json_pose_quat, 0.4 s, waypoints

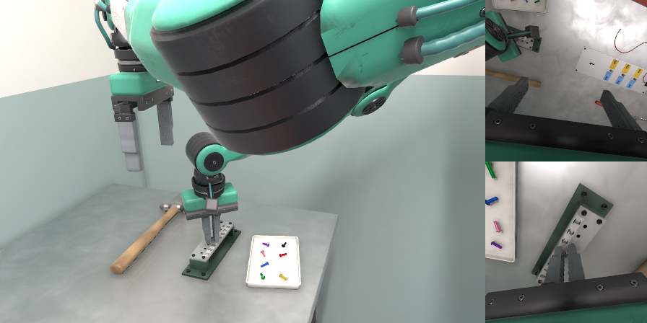R 634 -195 52, 5 -12 -99, 87 50 -2, 7. L 661 -6 321, 0 0 -100, 0 100 0, 110. Camera 406 511 505, 20 -92 -35, -98 -20 -3
{"right": {"position": [0.634, -0.195, 0.052], "rotation": [0.049, 0.500, 0.864, -0.040], "gripper": 0.007}, "left": {"position": [0.661, -0.006, 0.321], "rotation": [0.001, 0.000, -1.000, -0.001], "gripper": 0.110}}

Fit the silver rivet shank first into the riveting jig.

{"right": {"position": [0.636, -0.195, 0.049], "rotation": [0.003, 0.503, 0.864, -0.002], "gripper": 0.000}}
